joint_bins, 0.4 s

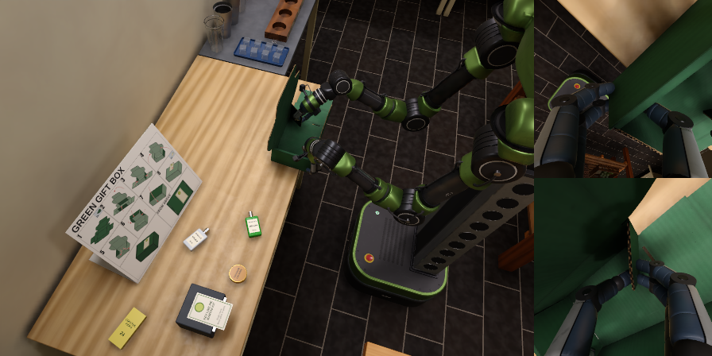R joints -13 15 105 23 -67 133, 649 -64 915, 40 1 -92, -54 -80 -24, 0, tips 0 8 139, 12 25 147, -12 25 147. L joints -3 9 113 35 -86 142, 550 117 896, 9 -14 -99, 63 -76 16, 17, tips 0 18 143, 12 -19 144, -12 -12 143. Torso joints 577. Base. Camera 492 935 2089, 14 -51 -85, -95 -30 3

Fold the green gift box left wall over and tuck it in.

128 128 129 128 128 128 0 128 128 128 128 128 128 128 128 128 124 133 130 126 112 114 47 128 141 132 128 117 130 128 122 130 128 128 128 128
